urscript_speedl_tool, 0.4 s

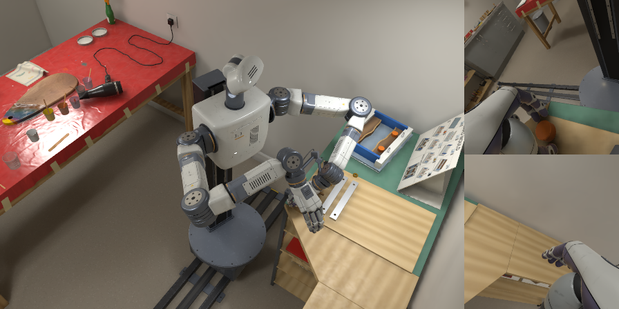R 263 1136 757, 0 100 0, 61 0 -80, 96, tips 15 -12 123, 21 106 124, 4 106 125, -13 107 122, -28 104 102. L 303 1431 1016, 0 100 0, 99 0 16, 42, tips 15 -18 125, 24 -76 126, 6 -76 125, -10 -40 66, -22 -40 59. Base. Camera 2296, 1 74 67, 100 -1 0

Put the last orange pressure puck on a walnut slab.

speedl(in_tool([0.000, 0.000, 0.000, 0.00, 0.00, 0.00]), a=5) # right
rq_move(0) # right
set_thumb([0.000, 0.000, 0.000]) # right
set_index([0.000, 0.000, 0.000]) # right
set_middle([0.000, 0.000, 0.000]) # right
set_ring([0.000, 0.000, 0.000]) # right
set_little([0.000, 0.000, 0.000]) # right
speedl(in_tool([0.000, 0.000, 0.000, 0.00, 0.00, 0.00]), a=5) # left
rq_move(183) # left
set_thumb([0.000, -0.018, 0.000]) # left
set_index([0.000, 0.023, 0.000]) # left
set_middle([0.000, 0.023, 0.000]) # left
set_ring([0.000, 0.000, 0.000]) # left
set_little([0.000, 0.000, 0.000]) # left
set_base([0.000, 0.000, 0.000])
